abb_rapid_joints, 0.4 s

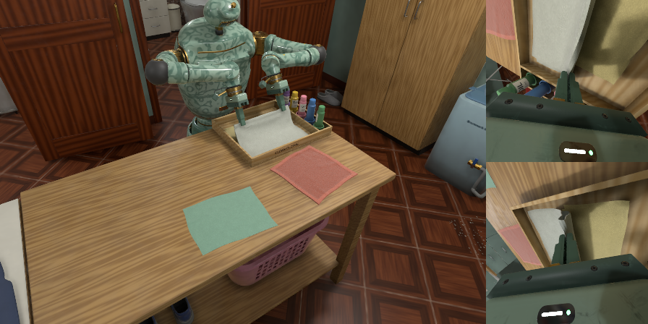R joints 127 33 -105 125 -134 93 -23, 518 -105 85, 45 0 -89, -89 0 -45, 2. L joints 107 34 -83 126 108 -123 43, 514 114 86, 46 6 -89, -89 -1 -46, 2. Torso joints 166. Base. Camera 1456 -691 795, -65 41 -64, 53 85 0
T_ROB_R: MoveAbsJ [127.0,32.8,-104.9,125.2,-133.8,93.5,-23.5], vmax, fine, tool0;
T_ROB_R: g_MoveTo 2.2;
T_ROB_L: MoveAbsJ [106.8,33.6,-83.5,126.3,108.4,-123.2,43.2], vmax, fine, tool0;
T_ROB_L: g_MoveTo 2.2;
Set_torso [166.3];
Set_base [0.0,0.0,0.0];

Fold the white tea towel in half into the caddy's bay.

T_ROB_R: MoveAbsJ [125.7,32.5,-106.6,130.3,-138.4,94.5,-17.9], vmax, fine, tool0;
T_ROB_R: g_MoveTo 0.0;
T_ROB_L: MoveAbsJ [106.6,33.0,-87.4,131.0,106.3,-124.2,49.9], vmax, fine, tool0;
T_ROB_L: g_MoveTo 0.0;
Set_base [0.0,0.1,0.0];
